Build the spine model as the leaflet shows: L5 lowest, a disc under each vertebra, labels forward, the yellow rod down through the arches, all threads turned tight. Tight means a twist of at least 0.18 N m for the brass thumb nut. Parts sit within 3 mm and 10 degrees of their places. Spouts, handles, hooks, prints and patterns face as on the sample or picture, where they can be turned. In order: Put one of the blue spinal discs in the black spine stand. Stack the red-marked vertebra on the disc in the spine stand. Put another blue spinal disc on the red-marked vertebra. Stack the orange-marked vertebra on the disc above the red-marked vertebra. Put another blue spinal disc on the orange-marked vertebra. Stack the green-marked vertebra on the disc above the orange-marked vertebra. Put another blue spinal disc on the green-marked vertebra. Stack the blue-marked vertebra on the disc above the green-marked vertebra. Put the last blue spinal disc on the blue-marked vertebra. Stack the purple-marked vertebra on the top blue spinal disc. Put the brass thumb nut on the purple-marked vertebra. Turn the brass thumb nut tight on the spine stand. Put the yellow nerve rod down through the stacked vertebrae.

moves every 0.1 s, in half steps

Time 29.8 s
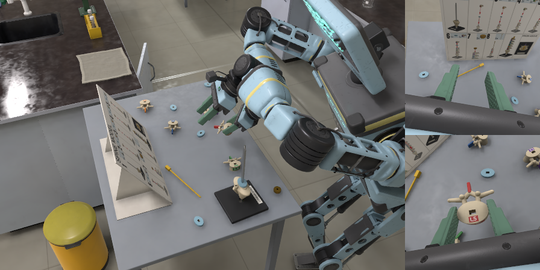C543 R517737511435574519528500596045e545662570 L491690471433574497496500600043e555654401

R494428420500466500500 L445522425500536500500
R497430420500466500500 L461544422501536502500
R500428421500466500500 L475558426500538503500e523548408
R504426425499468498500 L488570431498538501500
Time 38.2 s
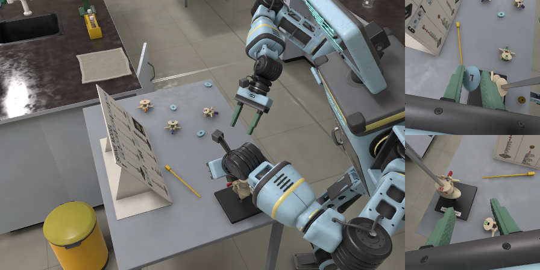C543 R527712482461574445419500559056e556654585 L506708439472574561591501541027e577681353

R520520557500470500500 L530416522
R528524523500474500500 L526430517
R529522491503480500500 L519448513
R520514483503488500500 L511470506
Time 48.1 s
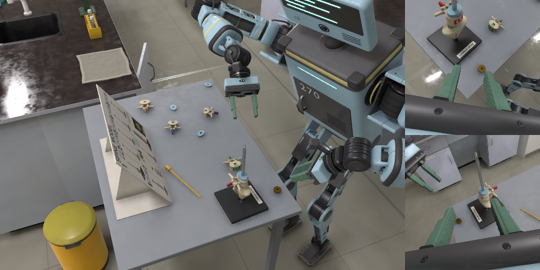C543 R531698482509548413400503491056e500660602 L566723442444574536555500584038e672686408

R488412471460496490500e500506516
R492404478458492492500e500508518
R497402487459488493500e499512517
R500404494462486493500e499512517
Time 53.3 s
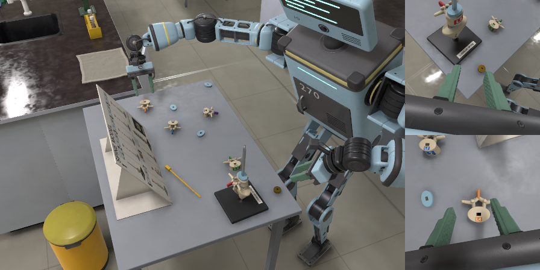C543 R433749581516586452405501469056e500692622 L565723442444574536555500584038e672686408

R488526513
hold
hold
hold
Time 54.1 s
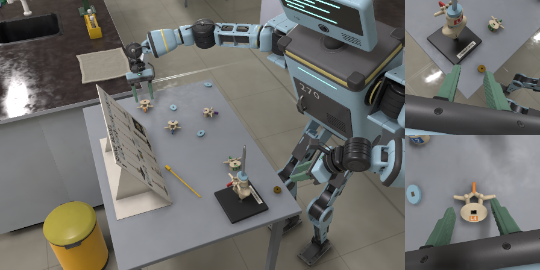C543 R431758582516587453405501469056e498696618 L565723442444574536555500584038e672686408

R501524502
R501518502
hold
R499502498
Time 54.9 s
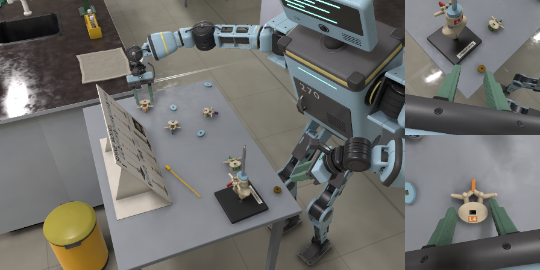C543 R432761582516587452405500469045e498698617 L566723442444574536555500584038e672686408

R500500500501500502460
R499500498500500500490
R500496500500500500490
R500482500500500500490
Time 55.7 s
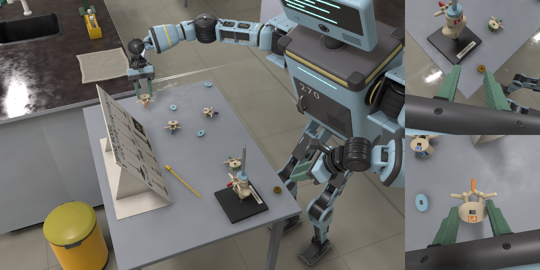C543 R433750578512587452403500475042e500693623 L565723442444574536555500584038e672686408

R537454436499524498500
R545456424499528498500
R549458417499528498500e518478532
R553458414499530498500
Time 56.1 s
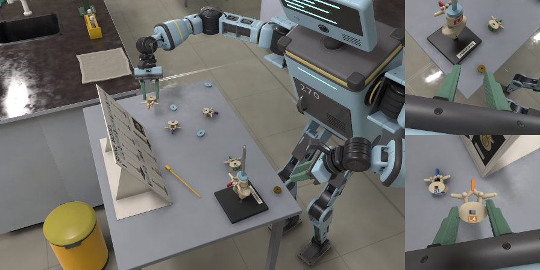C543 R443741561502587451400500496042e505688632 L566723442444574536555500584038e672687408

R554458416500530500500
R554456416500530500500
R552458417499530498500
R554458416499530498500
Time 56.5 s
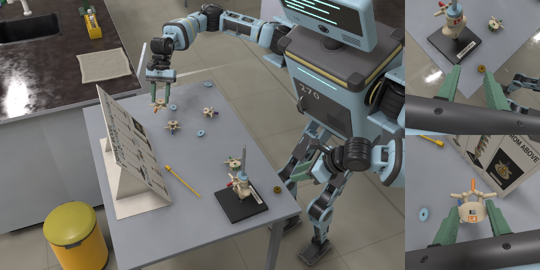C543 R455731543490587451402500519042e506685633 L566723442444574536555500584038e672687407

R555458417499530498500
R554458419499530498500e483472465
R554458419499530498500e480466453
R554458419500530500500e478466445
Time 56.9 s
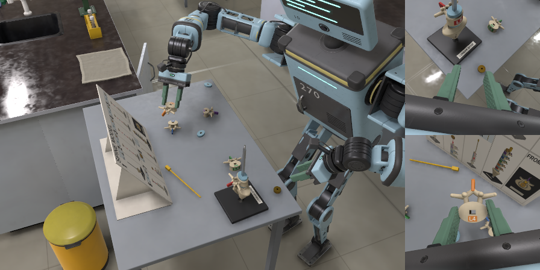C543 R467722525480587454409500541042e502680626 L565723442444574536555500584038e672686408

R555462420502530499500e477466435
R555458420499530498500e481456424
R554458419499530498500
R553462421500530500500
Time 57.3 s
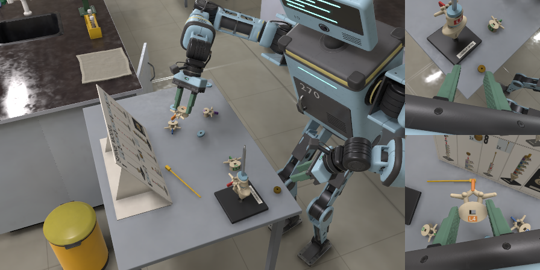C543 R479713508470587460420500560042e498671610 L566723442444574536555500584038e672686408

R554460419500530500500
R554460419500532500500
R554462419500530500500e513452393
R554464419500526500500e521456394
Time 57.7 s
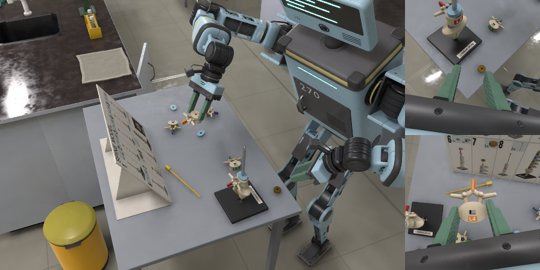C543 R491704490462587468436499576042e499661587 L565723442444574536555500584038e672686408

R554464419500520500500e530460394
R555464414500514500500
R554466413
R553470411
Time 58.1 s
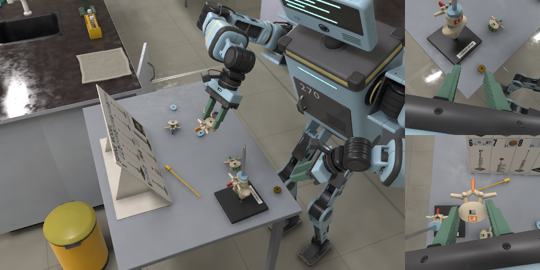C543 R503697471459587472443499582042e506654564 L566723442444574536555500584038e672686408

R553472411
R551476416
R546480419
R539484432
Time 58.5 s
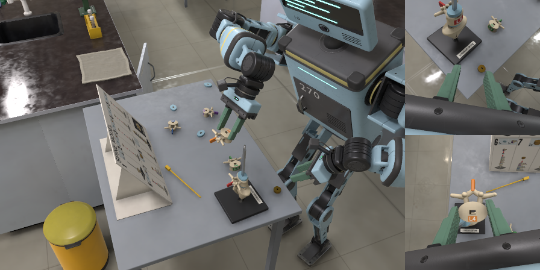C543 R514692452459587472442499582042e517652545 L566723442444574536555500584038e672686408

R529488445
R516494467497500500500
hold
hold
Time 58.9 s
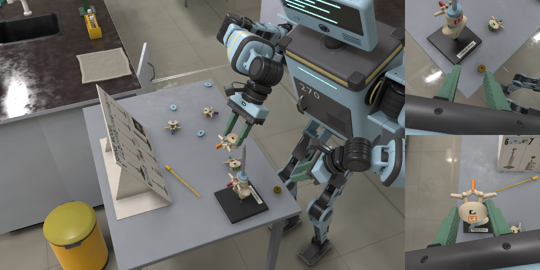C543 R517691447459587471443500582042e523653538 L566723442444574536555500584038e672686408

R498500501
hold
R507500499
R524500503
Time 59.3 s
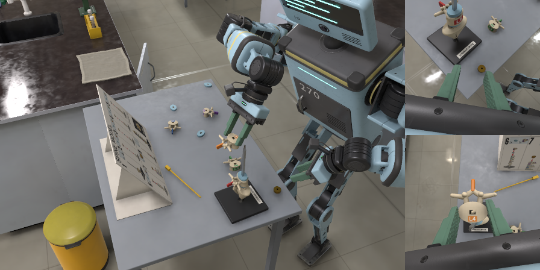C543 R518691447459587471443500582042e523653538 L565723442444574536555500584038e672686408

R539500505e510488496
R542500506e511486498
R532502504e510490496
R515506502502500499500
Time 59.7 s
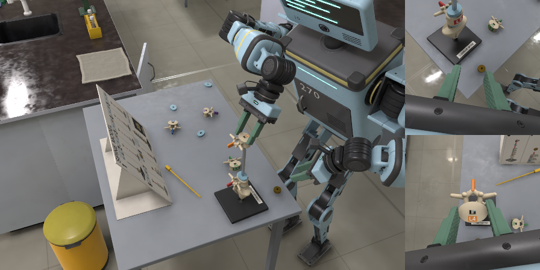C543 R526691448459587471443500582042e525650537 L566723442444574536555500584038e672686408

R503510500
R500510500
R500512500
R500512500
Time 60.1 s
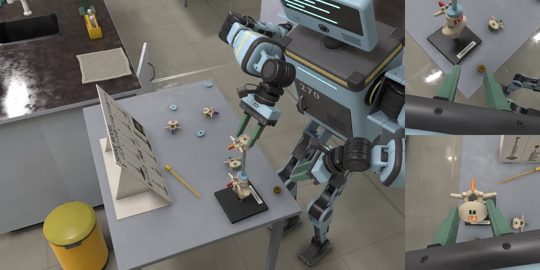C543 R526694448460587472443500582042e525651537 L566723442444574536555500584038e672686408

R500514500
R498518501
R498518501
R500518500
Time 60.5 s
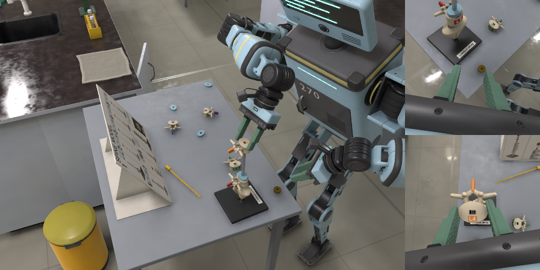C543 R526697448460587472443500582042e524652537 L566723442444574536555500584038e672686408

R500524500
R499532498
R499540498
R499550498
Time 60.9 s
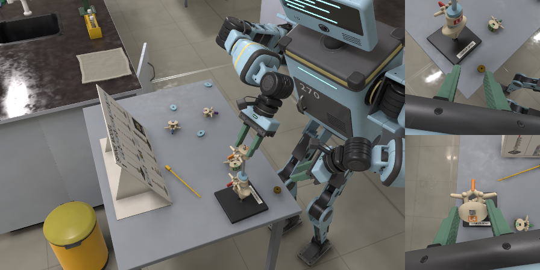C543 R526705448460587472442500582042e522655537 L566723442444574536555500584038e672686408

R499560498
R497564500
R497562500
R497554500
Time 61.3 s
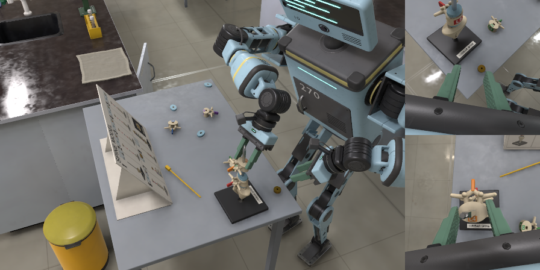C543 R526719448460587471442500582042e520661535 L566723442444574536555500584038e672686408

R497544500
R499532498
R499526498
R497522500
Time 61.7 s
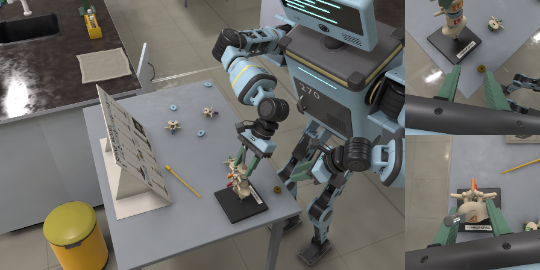C543 R526725448460587472442500582042e519665534 L566723442444574536555500584038e672686408

R498518501
R499510498
hold
hold
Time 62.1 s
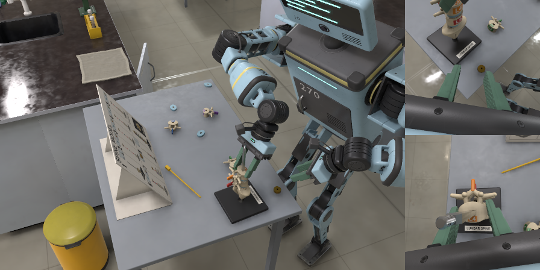C543 R526727448459587471443500582042e519666534 L566723442444574536555501584038e672686408

R499506498500500500511
hold
hold
hold
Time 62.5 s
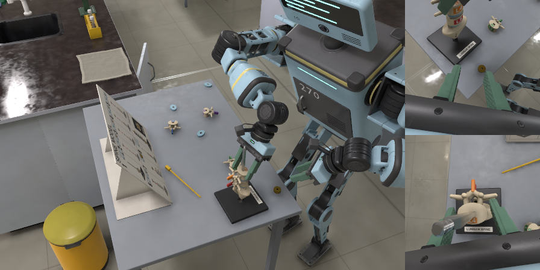C543 R526728448459587472443500582053e519666534 L565723442444574536555500584038e672686408

R501496502
R508482506
R516466512
R526448520e506460513
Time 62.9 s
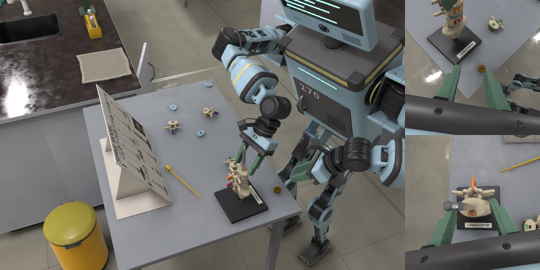C543 R528723450459587471443500582053e519664535 L565723442444574536555500584038e672686408

R526440530500498500500
R505464551500494500500
R475504578502492499500
R456530589502490499500
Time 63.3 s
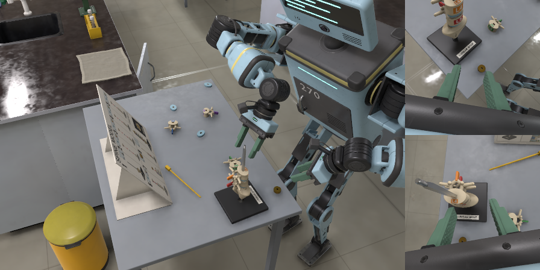C543 R527718463461587470439500579053e514658545 L566723442444574536555500584038e672686408

R449538590500488500490
R450538589500488500500
R452536587503490500500e457516594
R450538589503490500500e464516598
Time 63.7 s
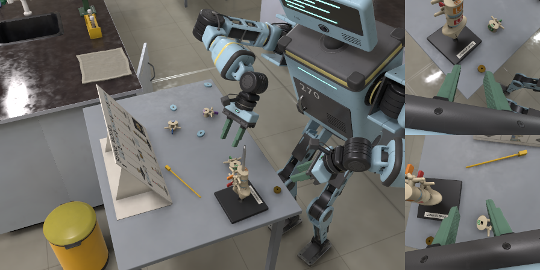C543 R516726482463587466432500573043e502662566 L566723442444574536555500584038e672686408

R450538586500488500500e469520604
R452538587500488500500
R456538589500490500500
R457538591500490500500
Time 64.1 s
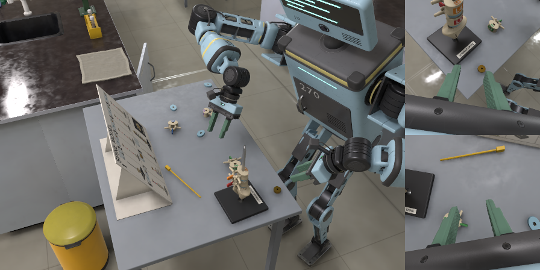C543 R506734502466587463426500567043e496668589 L565723442444574536555500584038e672686408

R457540591500488500500e502534615
R460542588500488500500e511536613
R461544590502490499500e520538610
R467546584502490499500e526536602
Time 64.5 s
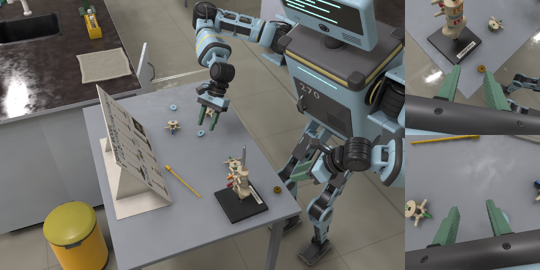C543 R497743522470587460420500561043e498676615 L566723442444574536555500584038e672686408

R474548576500490500500
R480548560500492500500
R486546542501494502500
R492530521
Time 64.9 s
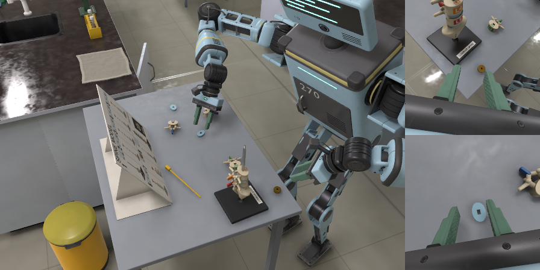C543 R493754533472587459417500556043e504684630 L566723442444574536555500584038e672686408

R497510505
hold
hold
R498510501
R497518503500498500500
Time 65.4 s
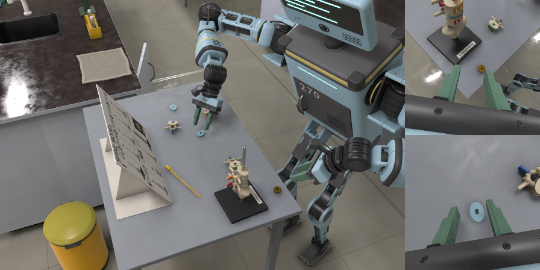C543 R493755533472587459417499556043e504685630 L566723442444574536555500584038e672686408

R497522503
R498520501
R500514500
R498506501
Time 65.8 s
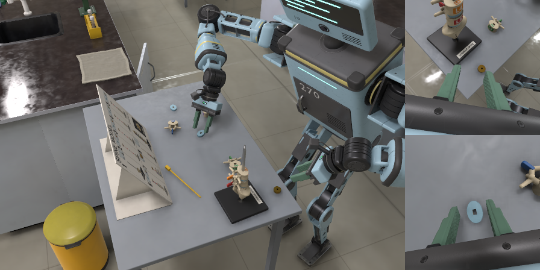C543 R492759534472587459416500555043e504686630 L565723442444574536555500584038e672686408

R498512501
R500524500
R500524500
R500518500
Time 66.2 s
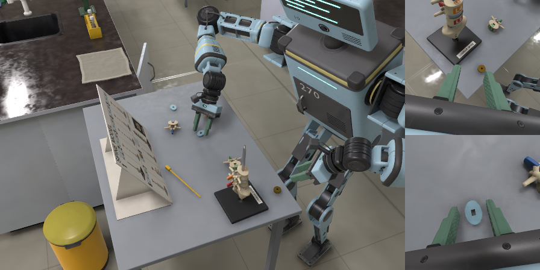C543 R492763534472587459416500555043e503688629 L565723442444574536555500584038e672686408

hold
hold
hold
R500500500500500500460
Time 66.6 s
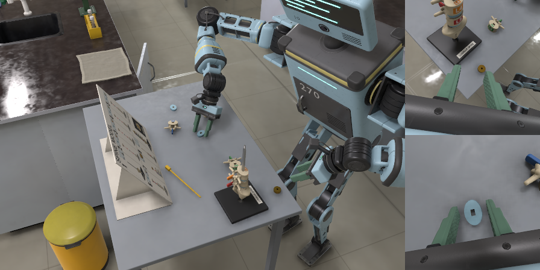C543 R492764534472587459416500555043e503688629 L566723442444574536555500584038e672686408

R500500500500500500460
R500500500500500500461
hold
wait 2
R500490500
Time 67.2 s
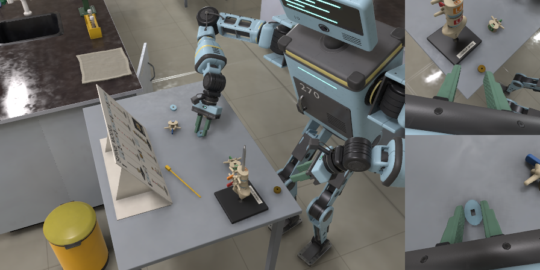C543 R492764534472587459416500555027e503688629 L566723442444574536555500584038e672686408

R500472500
R502456493500496500500
R507444483500492500500
R514438464500484500500
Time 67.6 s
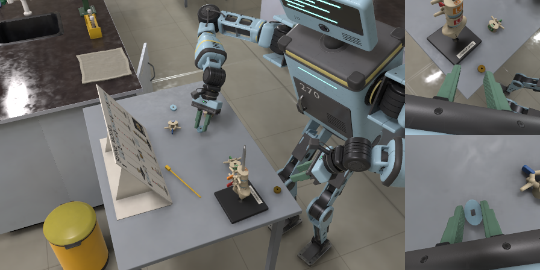C543 R493755532473587458415499553027e504686630 L566723442444574536555500584038e672686408

R523436438499476498500
R529438421500472500500
R533440413500472500500
R533442410500472500500e480460422
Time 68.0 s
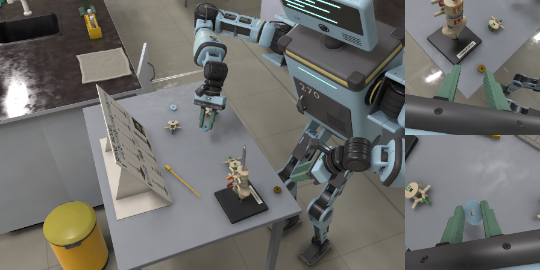C543 R499742517482587454406500535027e499679618 L565723442444574536555500584038e672686408

R533440410499470498500e484458418
R533438413499470498500e490462421
R533438413500470500500e494464420
R533438413498470501500e498468419
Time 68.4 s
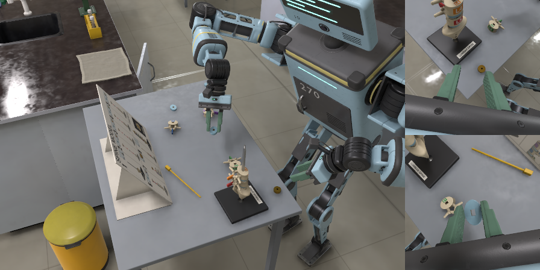C543 R506728497494587451401500513027e496670600 L565723442444574536555501584038e672686408

R534438414498470501500e502472421
R534436417500472500500
R535436419499472498500
R537436420497470500500
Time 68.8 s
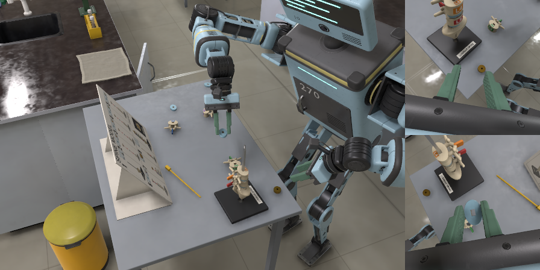C543 R514714479505587451400500490027e498664582 L566723442444574536555500584038e672686408

R538432422498470501500
R539434426500472500500
R539438432500474500500
R537446441500476500500
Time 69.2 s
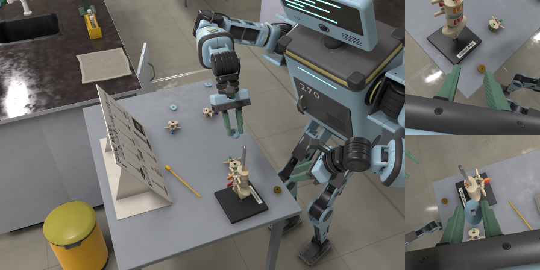C543 R523700462516587453405501469027e502661564 L566723442444574536555500584038e672686408

R533456455498482501500
R522472473498488501500
R509488489
hold
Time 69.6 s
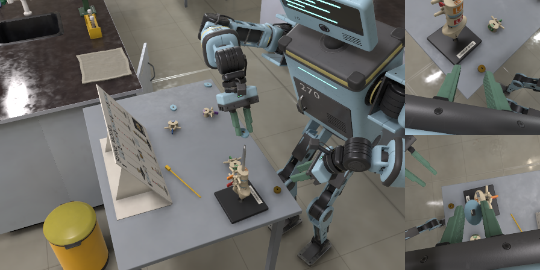C543 R528693456520587455409500459027e506660556 L566723442444574536555500584038e672686408

hold
R500500500
R500500497
R500500482500498500500
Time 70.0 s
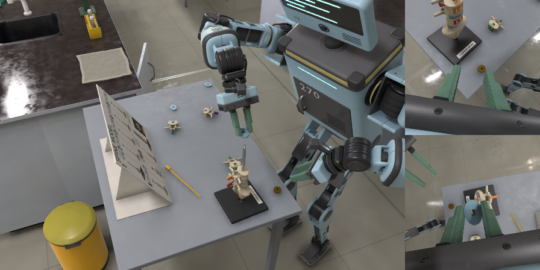C543 R528693455520587455409500459027e506660556 L566723442444574536555500584038e672686408

R499502466e516500467
R501504462500498500500e520500462
R501502465500498500500e518504469
R501504480500498500500e510506481
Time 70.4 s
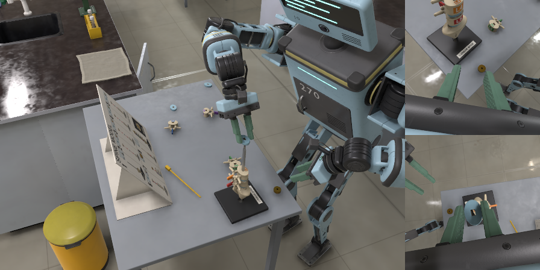C543 R528694448521587456409501458027e510661549 L566723442444574536555500584038e672686408

R500506494e502502496
R498512501
R498510501
R500514500
